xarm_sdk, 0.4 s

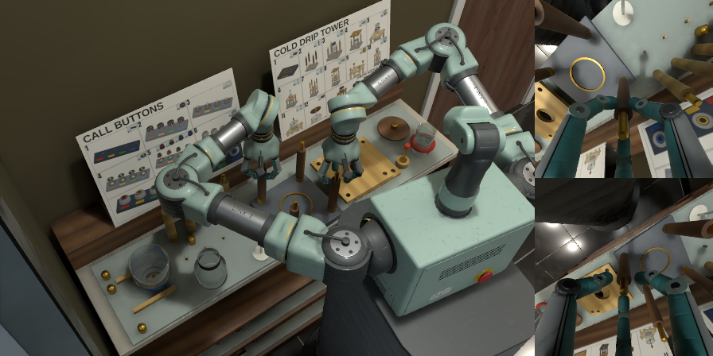R 356 40 199, 0 0 -100, 76 64 0, 36, tips 0 -26 146, 23 13 146, -23 13 147. L 462 207 174, 1 0 -100, -9 100 0, 18, tips 0 16 146, 15 -9 146, -15 -8 146. Base. Camera -392 571 1345, 56 -25 -79, -41 -91 0
right.set_servo_cartesian([355.7, 40.1, 199.2, -179.9, 0.2, 130.1])
right.set_gripper_position(218)
right.move_thumb(0.0, -26.4, 146.2)
right.move_index(22.7, 13.0, 146.3)
right.move_middle(-22.7, 12.7, 146.5)
left.set_servo_cartesian([461.6, 206.5, 174.2, 180.0, 0.4, -175.0])
left.set_gripper_position(106)
left.move_thumb(0.0, 16.2, 145.7)
left.move_index(15.0, -8.9, 146.0)
left.move_middle(-14.6, -8.2, 146.1)
base.move(0.0, 0.0, 0.0)

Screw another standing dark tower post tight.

right.set_servo_cartesian([356.1, 40.4, 170.4, -179.9, 0.2, 130.1])
right.set_gripper_position(217)
right.move_thumb(0.0, -26.3, 146.2)
right.move_index(22.6, 12.9, 146.3)
right.move_middle(-22.7, 12.8, 146.5)
left.set_servo_cartesian([460.7, 206.7, 166.7, 179.9, 0.1, -175.0])
left.set_gripper_position(120)
left.move_thumb(0.0, -9.8, 129.5)
left.move_index(-18.9, 11.0, 117.3)
left.move_middle(19.4, 11.7, 117.3)
base.move(-0.1, -0.1, 0.0)
